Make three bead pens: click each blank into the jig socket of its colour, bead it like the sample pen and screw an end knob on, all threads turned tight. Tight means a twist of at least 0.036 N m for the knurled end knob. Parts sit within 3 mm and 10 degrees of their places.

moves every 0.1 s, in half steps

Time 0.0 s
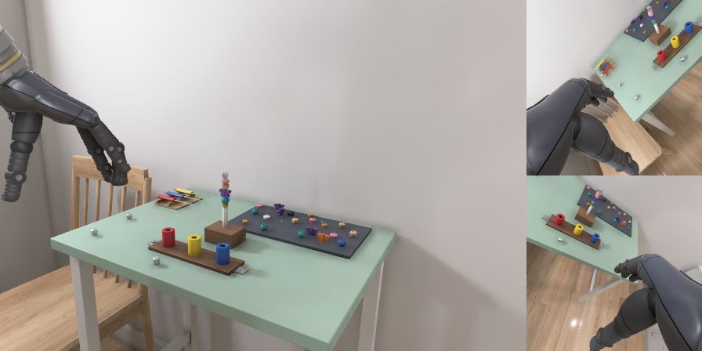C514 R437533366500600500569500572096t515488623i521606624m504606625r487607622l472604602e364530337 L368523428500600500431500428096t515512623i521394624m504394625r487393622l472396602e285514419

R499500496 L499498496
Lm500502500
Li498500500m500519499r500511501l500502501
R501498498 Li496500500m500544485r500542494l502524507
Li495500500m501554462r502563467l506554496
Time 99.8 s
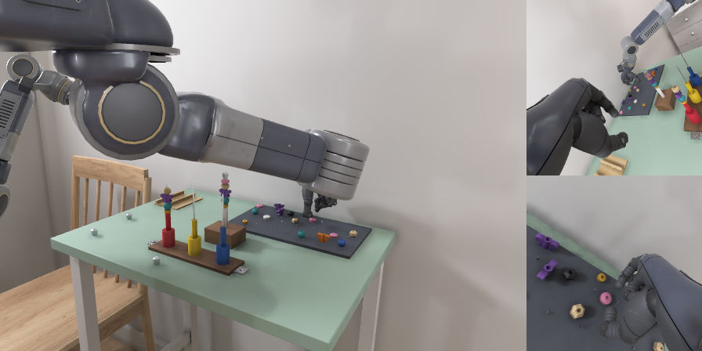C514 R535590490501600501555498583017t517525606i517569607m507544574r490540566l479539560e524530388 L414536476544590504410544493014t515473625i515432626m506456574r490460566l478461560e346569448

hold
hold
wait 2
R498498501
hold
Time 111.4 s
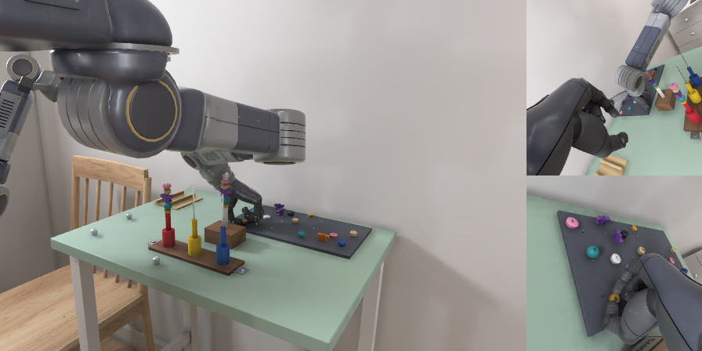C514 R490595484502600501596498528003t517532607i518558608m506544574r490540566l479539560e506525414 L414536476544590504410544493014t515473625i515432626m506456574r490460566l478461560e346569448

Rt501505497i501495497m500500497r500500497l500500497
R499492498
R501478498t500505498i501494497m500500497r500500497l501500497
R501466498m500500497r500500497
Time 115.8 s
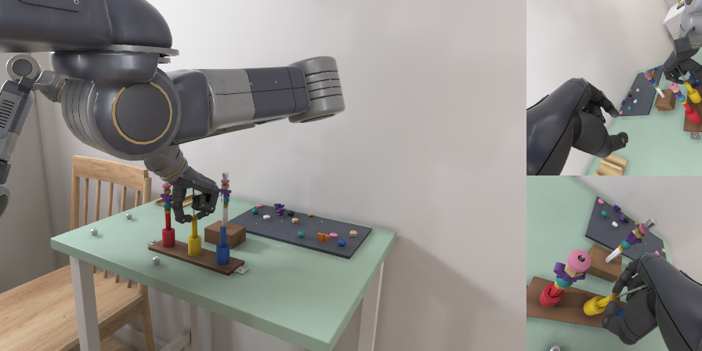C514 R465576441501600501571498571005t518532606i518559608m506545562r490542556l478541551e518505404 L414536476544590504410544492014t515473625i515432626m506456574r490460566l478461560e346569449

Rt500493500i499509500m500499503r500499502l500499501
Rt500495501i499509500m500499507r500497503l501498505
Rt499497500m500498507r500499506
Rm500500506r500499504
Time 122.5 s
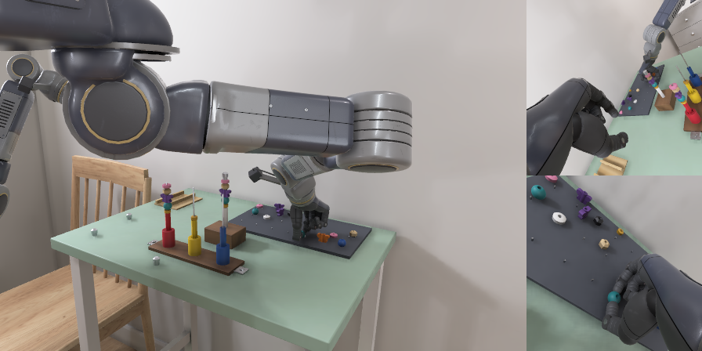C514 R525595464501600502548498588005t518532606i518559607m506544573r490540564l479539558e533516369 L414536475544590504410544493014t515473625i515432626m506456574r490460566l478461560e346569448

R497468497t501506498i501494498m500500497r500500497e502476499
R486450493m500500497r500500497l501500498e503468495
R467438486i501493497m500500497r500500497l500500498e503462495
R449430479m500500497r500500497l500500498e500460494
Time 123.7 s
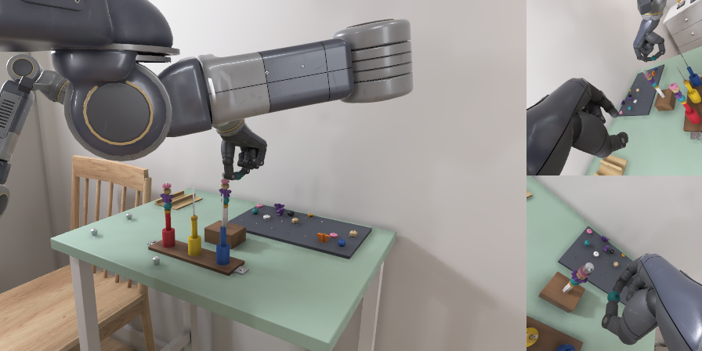C514 R485554448501600502549498587005t518533606i518559608m506545563r490542556l478542551e532494372 L414536475544590504410544493014t515473625i515432626m506456574r490460566l478461560e346569448

R394482460t499505498r500502499e473480578
R405492463e468488581
R424498471501502502500e471492570
R451500480
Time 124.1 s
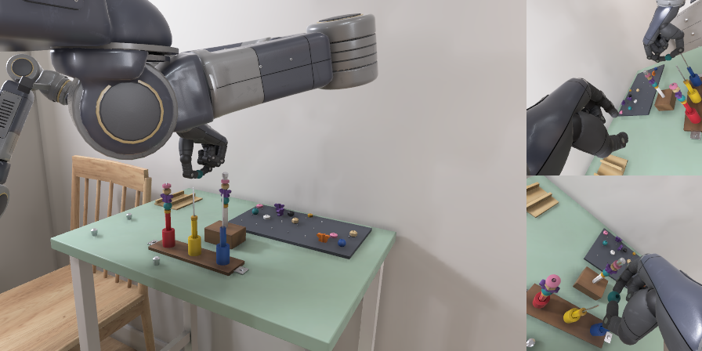C514 R467552442501600502550498587005t517533606i518559608m506545563r490543556l478542551e526490388 L414536476544590504410544493014t515473625i515432626m506456574r490460566l478461560e346569448

R480500489
hold
hold
hold
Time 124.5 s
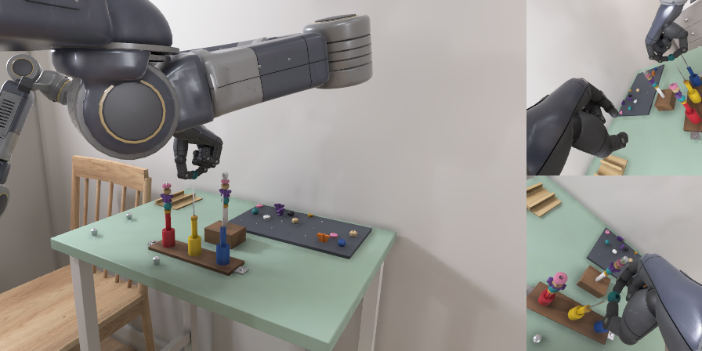C514 R465552441501600502550498586005t517533607i518559608m506545563r490543556l478542551e524490390 L414536475544590504410544493014t515473625i515432626m506456574r490460566l478461560e346569448

R498516499
R498534499
R499538498
R501534498
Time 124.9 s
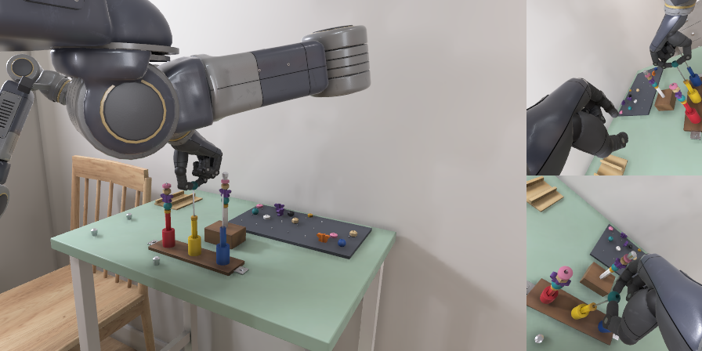C514 R465559441500600502550498586005t517533607i518559608m506545563r490543556l478542551e524494392 L414536476544590504410544492014t515473625i515432626m506456574r490460566l478461560e346569448

R499542498e497520511
R499554498e495524514
R499558498
R499550498
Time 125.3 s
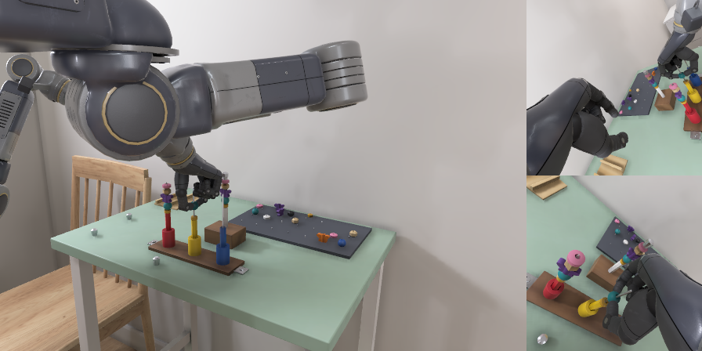C514 R465571441500600502550498586005t517533607i518559608m506545563r490543556l478542551e524499395 L414536476544590504410544492014t515473625i515432626m506456574r490460566l478461560e346569448

R499530498
hold
hold
hold
Rt501503498i501495498
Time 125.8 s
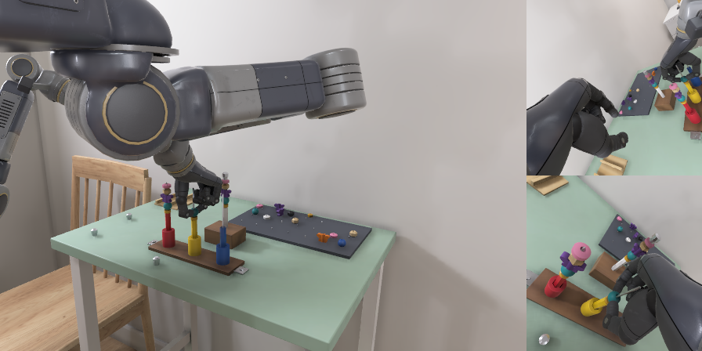C514 R465573441500600502550498586004t517533606i518559608m506545563r490543556l478542551e524502395 L414536475544590504410544493014t515473625i515432626m506456574r490460566l478461560e346569448

Rt500501499i500498499
Rt500499500i500501500
Rt500497501i500502500
Rt500496502i500503500
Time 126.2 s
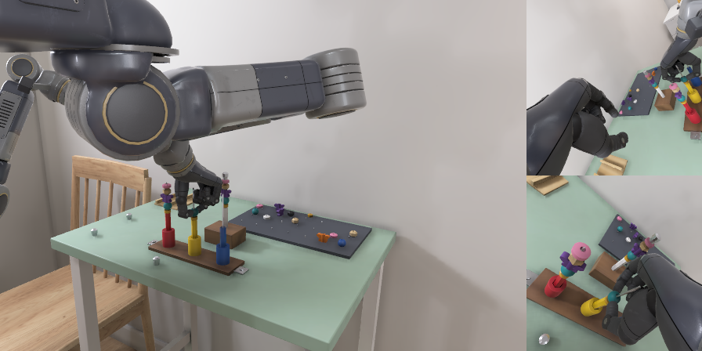C514 R465573441500600502550498586007t517531607i518561608m506545563r490543556l478542551e524502395 L414536475544590504410544493014t515473625i515432626m506456574r490460566l478461560e346569448

Rt499495501i499504500
Rt499496499i499506500m500499505r500498504l501498503
Rt500498499m500499506l500499503
Ri500502499m500500506r500498507l500498505
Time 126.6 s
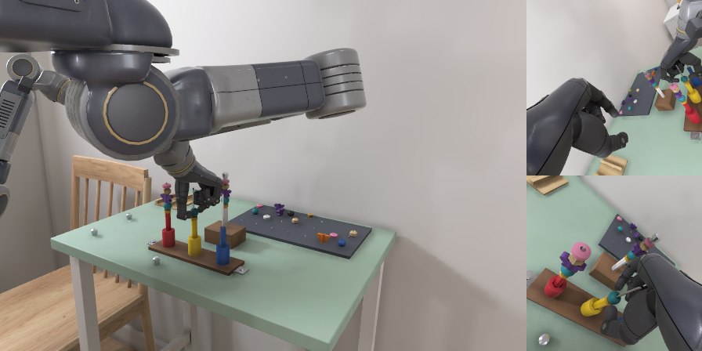C514 R465573441500600502550498586014t517526607i517567608m506544567r490541559l478541554e524502395 L414536476544590504410544492014t515473625i515432626m506456574r490460566l478461560e346569448

Rm500500506r500500504l500499503
R499494498m500499505r500500502
R499472498r500500502l501500502
R501444498i500500501m500500502e501462487
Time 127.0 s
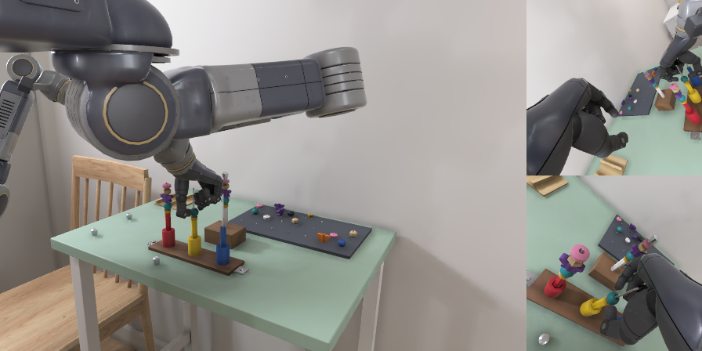C514 R465571441500600502550498586014t517526607i517567607m506543573r490541563l478539557e524501395 L414536476544590504410544493014t515473625i515432626m506456574r490460566l478461560e346569448

R501426498r500500502e500454484
R504422501r500500502l500500502e504456476
R521436515500504500500
R542452532502510501500
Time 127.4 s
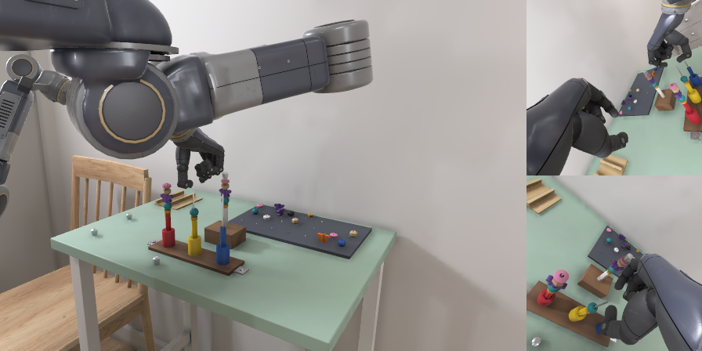C514 R467555442501600502551498586014t517526607i517567608m506544574r490541566l479539559e525492390 L414536475544590504410544493014t515473625i515432626m506456574r490460566l478461560e346569448

R561468552503518503500
R580480566503522503500e511500472
R588488572505524503500e507502481
R590492573507524502500e506508490
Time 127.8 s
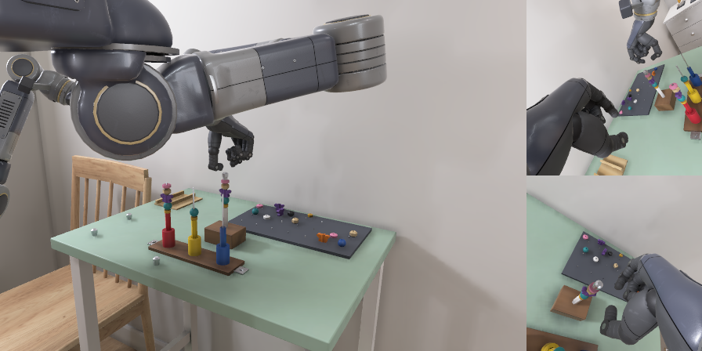C514 R483550456499600504564498577014t517526607i517567608m506544574r490541566l479539560e527491384 L414536476544590504410544492014t515473625i515432626m506456574r490460566l478461560e346569448

R588504572507524502500e503518503
R587518570505526503500e500526515
R583536569505528503500e498536523
R578552566507526502500e494542531
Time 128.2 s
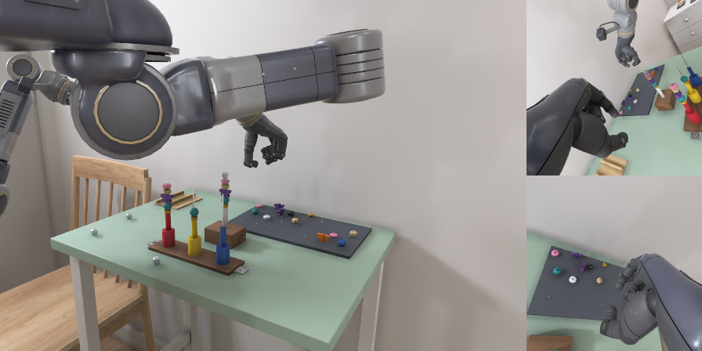C514 R502554472497600508578497563014t517526607i517567608m506544574r490541566l479539560e528497386 L414536475544590504410544492014t515473625i515432626m506456574r490460566l478461560e346569448

R572566561507526502500e490544534
R567574557507524502500e486550539
R564580553507524502500e484556540
R561582552507524502500e476556544
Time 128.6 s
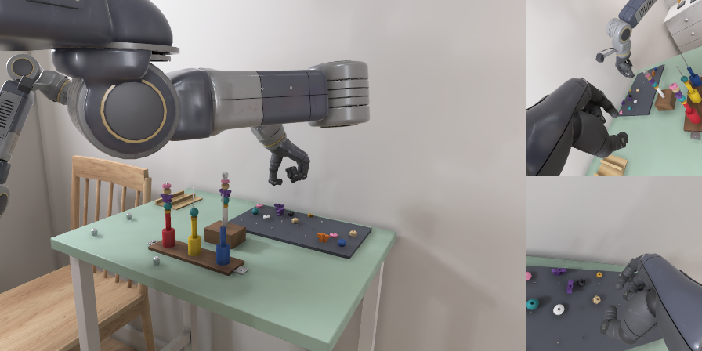C514 R517569485496599512588498547014t517526607i517567608m506544574r490541566l479539560e525507394 L414536475544590504410544493014t515473625i515432626m506456574r490460566l478461560e346569448

R561582552505524503500e469554548
R559578550505524503500e463552549
R549566543504520501500
R535552532504514499500
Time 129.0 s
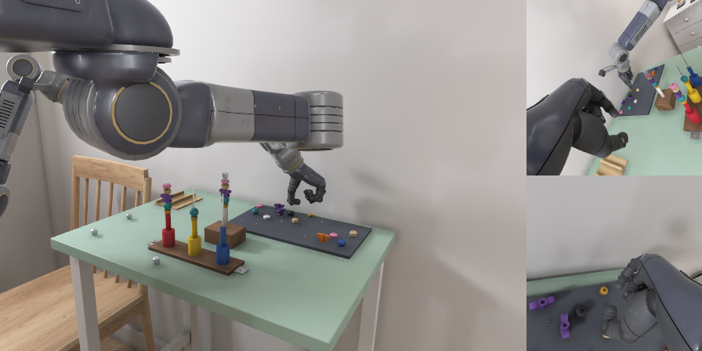C514 R530586496496599515595499532014t517526607i517567608m506544574r490541566l479539560e518517403 L414536476544590504410544492014t515473625i515432626m506456574r490460566l478461560e346569448

R519528516504508499500
hold
hold
hold
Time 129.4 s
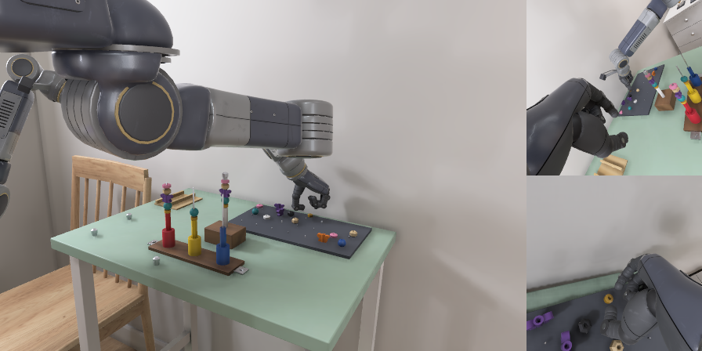C514 R533589499497598517596498528014t517526607i517567608m506544574r490541566l479539560e516520405 L414536475544590504410544493014t515473625i515432626m506456574r490460566l478461560e346569448

R502512501t500501500
R507526504
R505528503
R502524499
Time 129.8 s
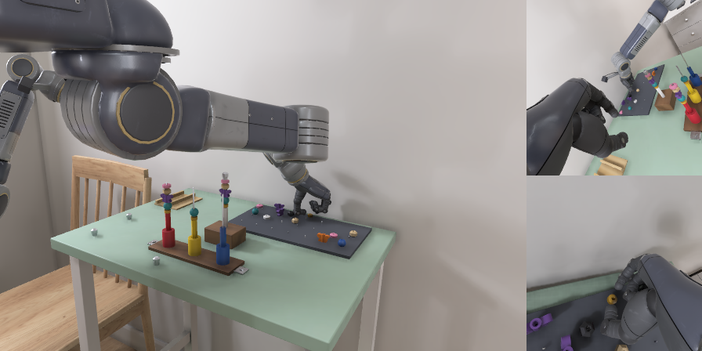C514 R534594499497599517596498528013t517527607i517567608m506544574r490541566l479539560e514523406 L414536476544590504410544492014t515473625i515432626m506456574r490460566l478461560e346569448

R499512498
R499502496
hold
hold
Rt500503500i500495500
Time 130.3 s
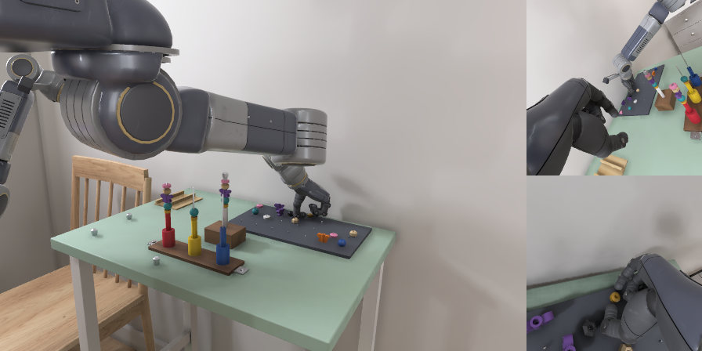C514 R534595500497598517596498528013t517528606i517567608m506544574r490541566l479539560e514524407 L414536475544590504410544493014t515473625i515432626m506456574r490460566l478461560e346569448

Rt500504500
Ri501494500
Rt500503500i501494500
Ri501494500
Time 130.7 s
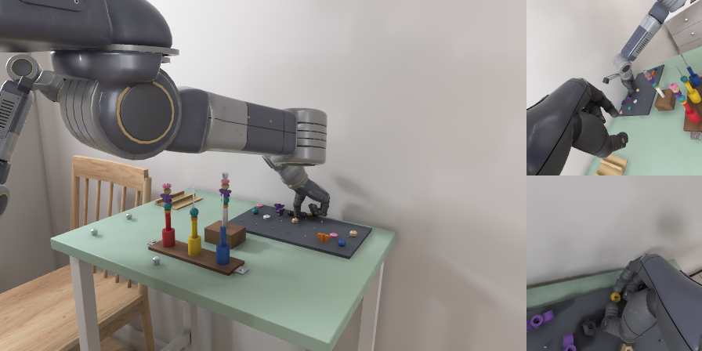C514 R534595499497598517596498528006t518531606i518560608m507544574r490541566l479539560e514524407 L414536475544590504410544493014t515473625i515432626m506456574r490460566l478461560e346569448

Rt500503500i501494500
Rt500503500i500497500
Rt500501499i500498498
Rt500503498i500496497m500500498r500500498l500500498
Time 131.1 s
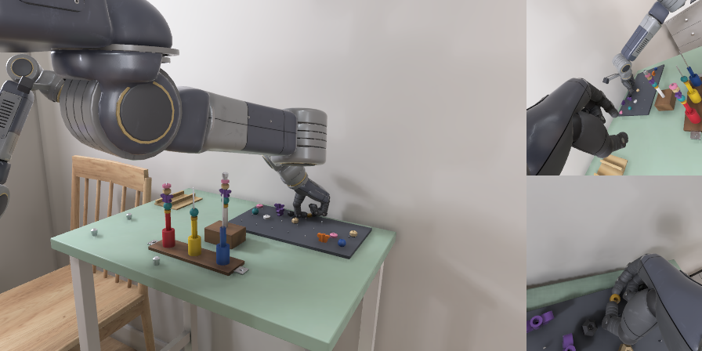C514 R534595499497598517596498528004t518532607i518557609m507544574r490541566l479539560e514524407 L414536475544590504410544493014t515473625i515432626m506456574r490460566l478461560e346569448

Rt500505497i501494496m500500497r500500497l501500497
R501498498m500500497r500500497
R499488496m500500497r500500497l501501497
R498476494m500500497r500500497
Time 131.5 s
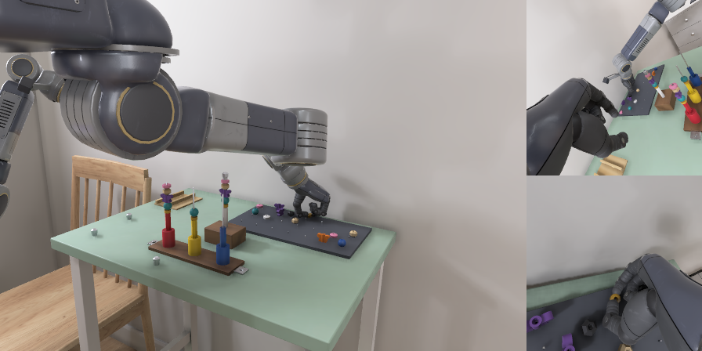C514 R534595499497599517596498528001t518534606i519556607m507544571r490541562l479540556e514523406 L414536476544590504410544492014t515473625i515432626m506456574r490460566l478461560e346569448

R493468489t500503498m500500497r500500497l500500498e511480493
R485466481500496500500m500500497r500500497l500500498e518476483
R471460462500492500500e532472465
R456454443500488500500m500500497r500501497l500501498e542470447
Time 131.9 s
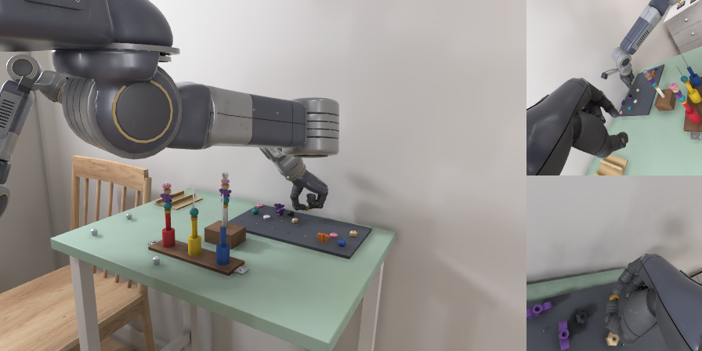C514 R530587495497598517595498531001t518534606i519556607m507544567r490541559l479540554e519518402 L414536476544590504410544493014t515473625i515432626m506456574r490460566l478461560e346569448

R445446428500484500500e543464443
R440442421500482500500i501495498m500500497l500501498e539464438
R437440420501482502500e533462439
R435440420499482502500m500501498r499501499e526464443
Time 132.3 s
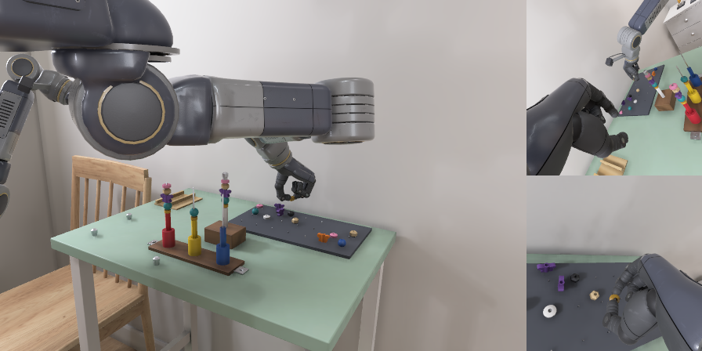C514 R518575479495598517591497542001t518534606i519556607m507544564r490541557l478541551e528510388 L414536475544590504410544493014t515473625i515432626m506456574r490460566l478461560e346569448

R435442418498482501500e520460445
R435442420498482501500e515460448 Le502500499
R435444418498482501500e512464451
R434444416499482502500e508464452
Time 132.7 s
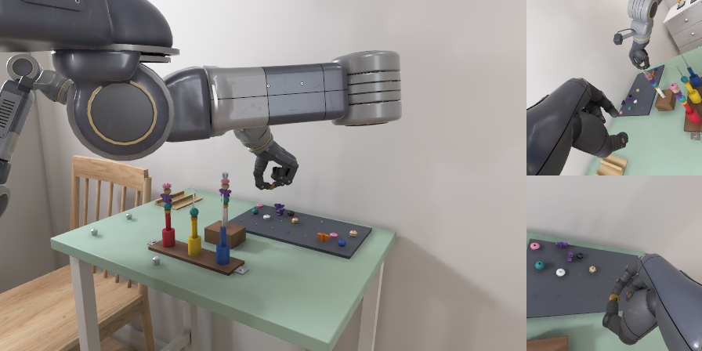C514 R504563462493598516584497554002t518534606i519556607m507545563r490542556l478542551e532502376 L414535476544590504410544493014t515473625i515432626m506456574r490460566l478461560e346569448

R432456415499482502500e507472455
R429462413500480500500e504476460
R429470413500482500500e503482466
R432480417498482501500e503486472
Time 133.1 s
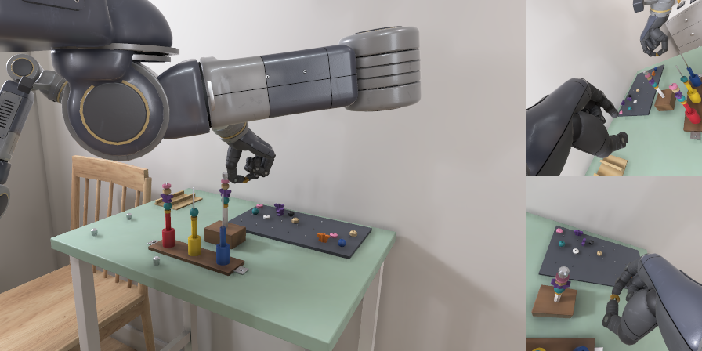C514 R489555443491598515576497565002t518534606i519556607m507545563r490542556l478542551e533496367 L414536475544590504410544493014t515473625i515432626m506456574r490460566l478461560e346569448

R444488430499486502500e499490482
R459494449499490502500e502510491
R476498473e504518499
R492500492
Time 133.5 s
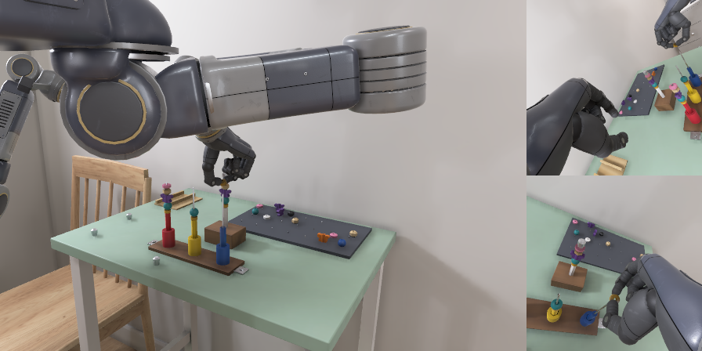C514 R480553432489598514571498570002t518534606i519556607m507545563r490542556l478542551e533497364 L414536475544590504410544493014t515473625i515432626m506456574r490460566l478461560e346569448

hold
hold
R500510500484500517500
R502520501467500532500
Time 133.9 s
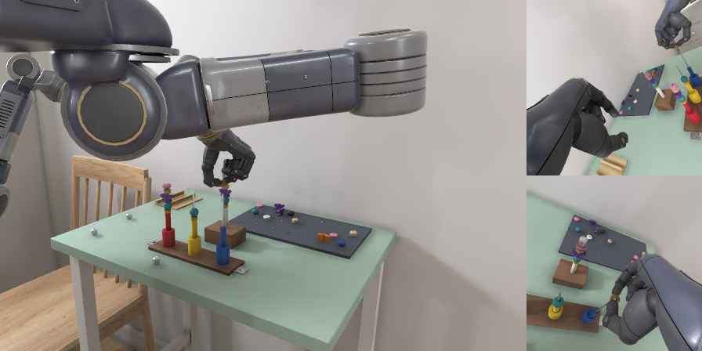C514 R480554432484598509571505570002t518534606i519556607m507545563r490542556l478542551e533498363 L414536475544590504410544493014t515473625i515432626m506456574r490460566l478461560e346569448

R502522501471498531500
R502524499482498519500
R500530500492500508500
R499538498499502502500e502518499
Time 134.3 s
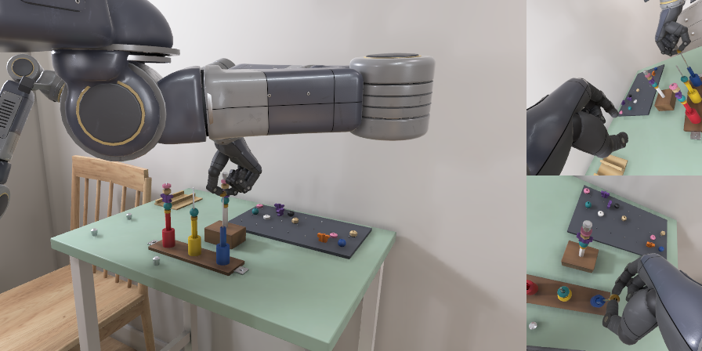C514 R480560432469595493568527568002t518534606i519556607m507545563r490542556l478542551e534504361 L414536475544590504410544493014t515473625i515432626m506456574r490460566l478461560e346569448

R499550498e502524499
R499558498e502528501
R499556498e501530504 Le499500502
R499548498e499528502
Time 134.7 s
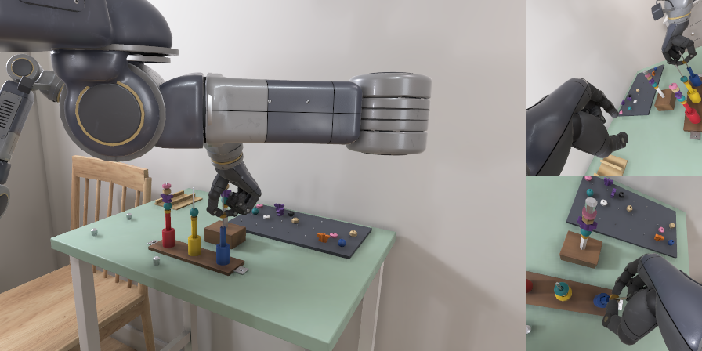C514 R480572431468595494568527568002t518534606i519556608m507545563r490542556l478542551e534510361 L414536475544590504410544493014t515473625i515432626m506456574r490460566l478461560e346569448

R499528498e499518502
R499510498e499506502
Re499502502
hold
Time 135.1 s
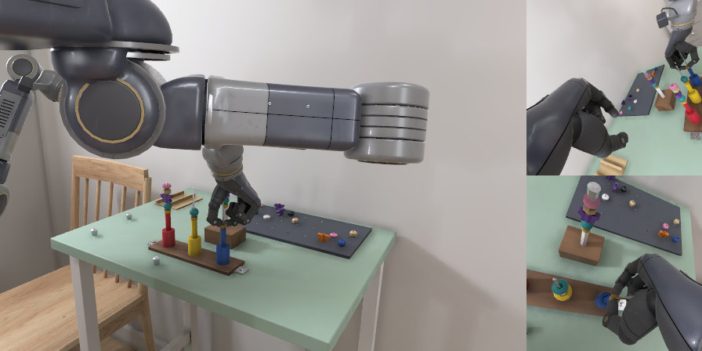C514 R480575431469595494568527568002t518534606i519556608m507545563r490542556l478542551e534512362 L414535475544590504410544493014t515473625i515432626m506456574r490460566l478461560e346569448

Ri501497499r500501500
Rt500501499i500499499
Rt500499500i500501500r500499500
Rt500497500i499502500r500499500
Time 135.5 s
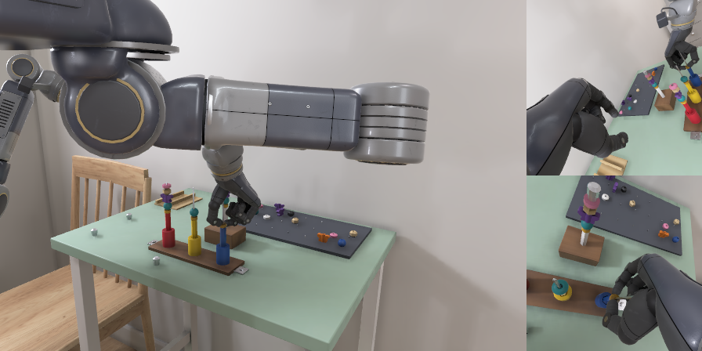C514 R480576431469595494568527568002t518534606i519557608m507545563r490542556l478542551e534512362 L414536475544590504410544493014t515473625i515432626m506456574r490460566l478461560e346569448

Rt500496501i500503500
Rt500495501i500504500
Rt499492500i499510500m500499505r500500503l500500503
Rm500499506r500499504l500499503
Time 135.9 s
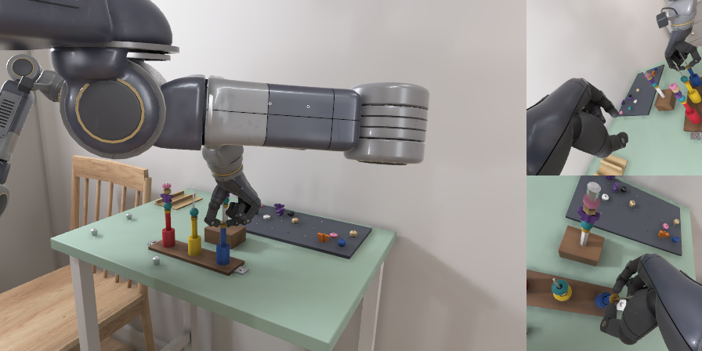C514 R480576431469595494568527568009t518528607i519561608m507545563r490542556l478542551e534512362 L414536475544590504410544493014t515473625i515432626m506456574r490460566l478461560e346569448

Rm500500506r500499507l501498506
Rm500500506
R499494498m499500505r500500504l500500503
R499470498r500500502l500500502
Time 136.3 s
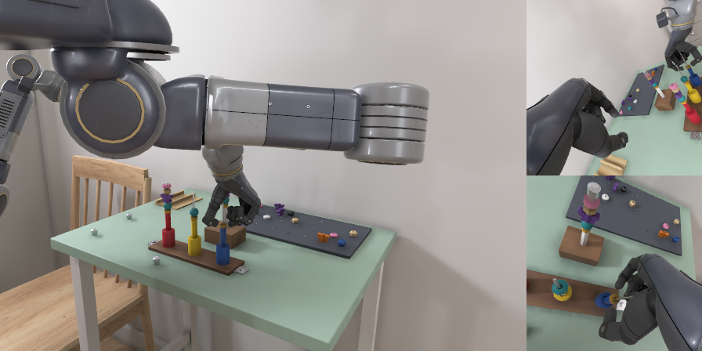C514 R480575431469595494568527568018t517523606i517569608m506544572r490541564l479540558e534512362 L414536475544590504410544493014t515473625i515432626m506456574r490460566l478461560e346569448

R499444498t500502500m500500502r500500502
R498426499e500456500 Le501500502
R499420502500498500500e498450501
R502426516502494499500
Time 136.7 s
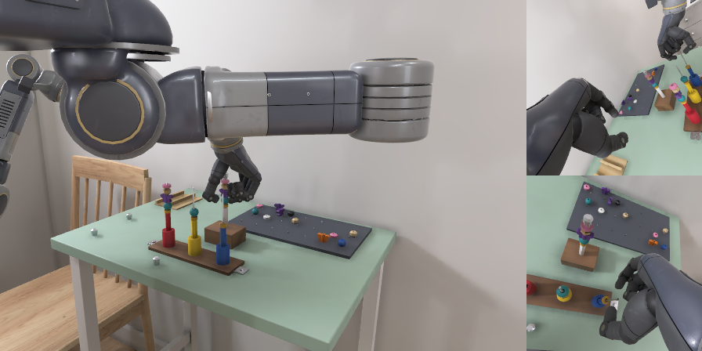C514 R480561432469595494568526568016t517525606i517569608m506544574r490541566l478539559e534503361 L414536475544590504410544493014t515473625i515432626m506456574r490460566l478461560e346569448

R507440535503488497500l500500501
R514458567505478495500
R521474594506468492500e493496552
R523486608508464492500e492504556
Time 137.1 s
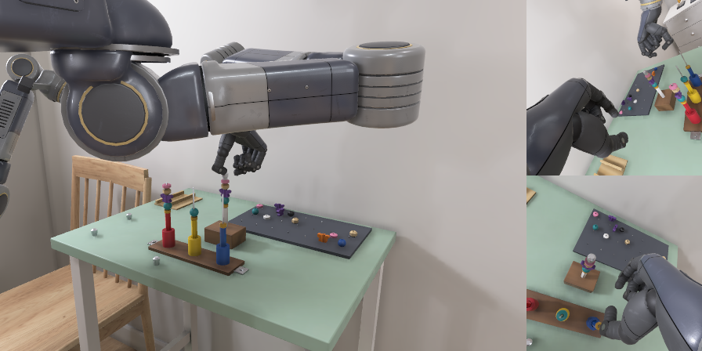C514 R483551446474596493557522579016t517525606i517569608m506544574r490541566l478539560e533500368 L414536475544590504410544493014t515473625i515432626m506456574r490460566l478461560e346569448

R523498610510462489500e489510559
R523518608511460489500e488526557
R524538603511460489500e487536553
R521558594511460489500e486546549
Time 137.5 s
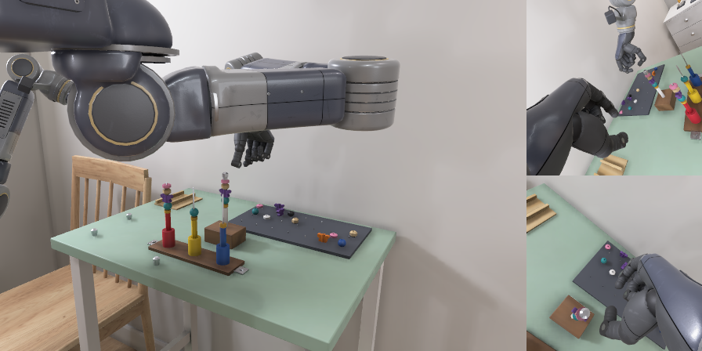C514 R489554469483598493532513594016t517525606i517569608m506544574r490541566l478539560e531505381 L414536476544590504410544492014t515473625i515432626m506456574r490460566l478461560e346569449

R519574586511460489500e483556546
R517584578511460489500e480558543
R517590572511462489500e477558539
R517590570511464489500
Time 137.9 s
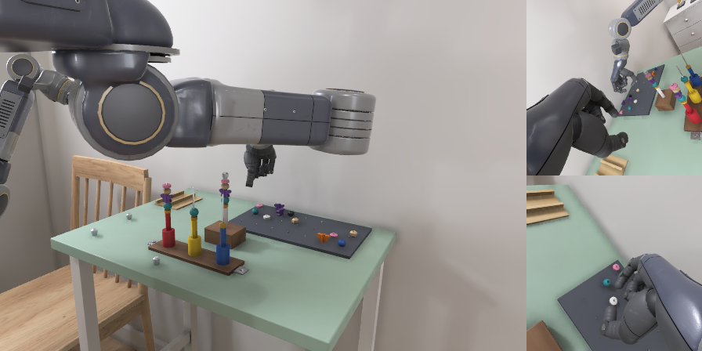C514 R493571488492600496504505600016t517525606i517569608m506544574r490541566l478539560e526516391 L414536476544590504410544493014t515473625i515432626m506456574r490460566l478461560e346569448

R516588566511466489500
R513574557510470491500
R509556543509478494500
R504532522505488497500
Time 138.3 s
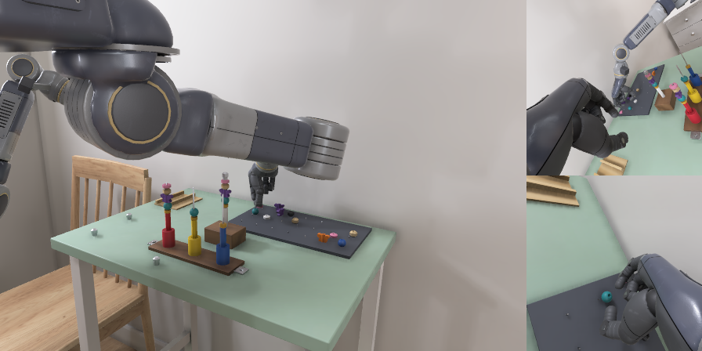C514 R496587501499600501482499598016t517525606i517569608m506544574r490541566l478539560e519527399 L414536476544590504410544492014t515473625i515432626m506456574r490460566l478461560e346569448

hold
hold
hold
R501512502
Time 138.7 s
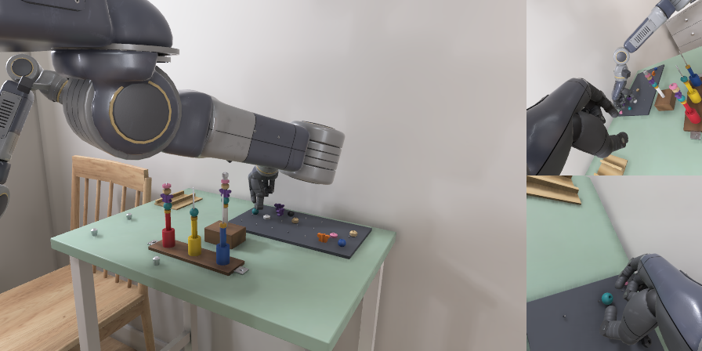C514 R496588502500600502480498598016t517525606i517569608m506544574r490541566l478539560e518528399 L414536475544590504410544493014t515473625i515432626m506456574r490460566l478461560e346569448

R500526506
R499528504
R500524500e493508504
R499514498
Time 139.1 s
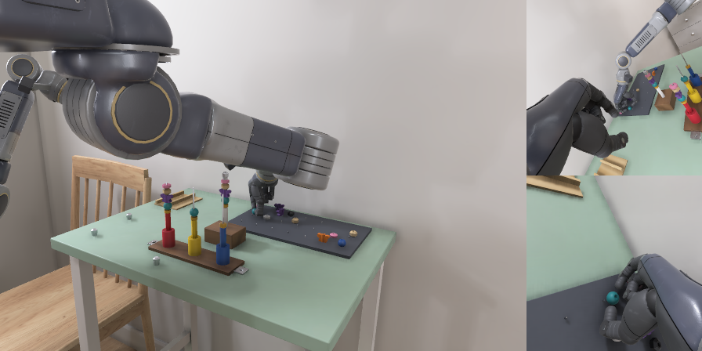C514 R496594503499600502480498598016t517525606i517569608m506544574r490541566l478539560e516531401 L414536476544590504410544492014t515473625i515432626m506456574r490460566l478461560e346569448

hold
R499498498
hold
Rt500504500i500496500
Rt500505500i500495500
